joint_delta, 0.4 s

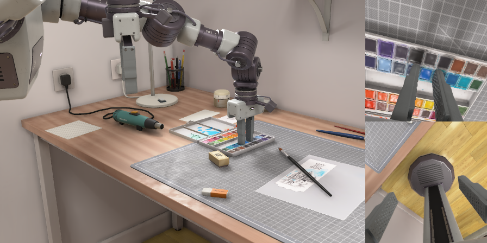R joints 124 9 -93 136 -67 24 -139, 308 -17 295, 0 0 -100, 0 -100 0, 104. L joints 80 8 -139 23 -54 39 61, 654 275 12, 0 0 -100, -88 -48 0, 22. Torso joints 715. Camera 258 -948 511, 16 93 -32, 98 -18 -3

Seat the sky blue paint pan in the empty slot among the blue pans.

R500500500501500500501500 L532527563562455439474540
